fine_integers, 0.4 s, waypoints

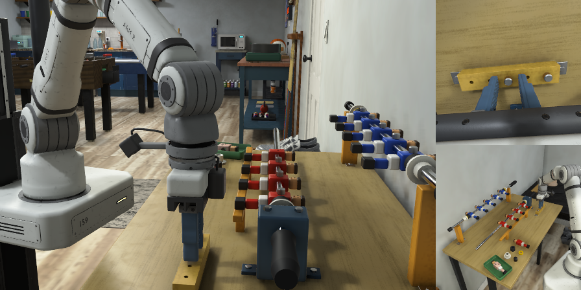R 561 -294 40, 0 1 -100, -25 97 1, 29. Camera 815 -848 331, -36 91 -23, 93 37 0
56077,-29392,3988,-4030,31129,120,2941

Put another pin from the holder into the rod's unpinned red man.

56034,-29395,3435,-4015,31137,110,2941
